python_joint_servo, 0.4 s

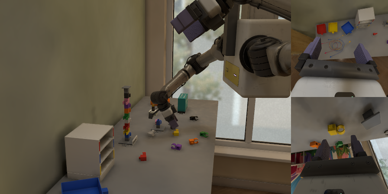R joints 30 68 -68 107 -105 90 41, 274 -410 69, -50 -7 -86, -2 -100 9, 60. L joints 69 107 -27 138 -77 67 11, 325 388 607, 76 -16 -63, -40 -88 -26, 94. Torso joints 437. Base. Camera 419 1217 643, 1 -97 -25, -100 -1 0
right.servo_j([0.520, 1.188, -1.189, 1.872, -1.839, 1.565, 0.720])
right.gripper.move(0.060)
left.servo_j([1.202, 1.873, -0.463, 2.414, -1.337, 1.172, 0.192])
left.gripper.move(0.094)
torso.move(0.437)
base.move(0.000, 0.000, 0.000)

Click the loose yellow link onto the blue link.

right.servo_j([0.515, 1.178, -1.192, 1.857, -1.845, 1.558, 0.715])
